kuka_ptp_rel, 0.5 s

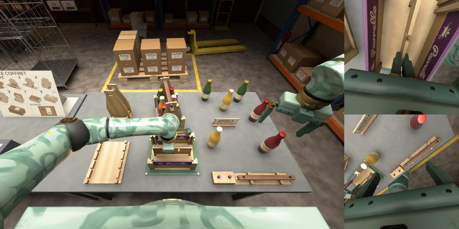R joints 112 78 -116 120 -120 98 -141, 360 -377 309, -1 0 -100, -48 -88 0, 110. L joints 58 13 -93 87 85 -94 17, 372 15 86, 0 0 -100, -100 0 0, 5. Torso joints 462. Base. Head 0 52. Camera 106 0 692, 62 0 -78, 0 -100 0

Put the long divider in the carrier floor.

L: PTP_REL {A1 -1.22, A2 -0.50, A3 -0.19, A4 -1.97, A5 -1.60, A6 1.61, A7 -1.54}
L: GRIP(0.0)
